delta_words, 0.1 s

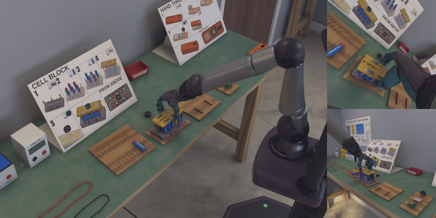R 41 1150 1229, -1 100 1, -76 -1 65, 53, tips 15 13 124, 24 81 125, 6 81 125, -10 41 57, -22 41 52. Base. Camera 1235, 1 68 74, 100 -2 0

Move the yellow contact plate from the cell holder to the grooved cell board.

R left 4 up 22 near 2 close 15t501522496i499488499m499490498r499500499l500501499 B500500500
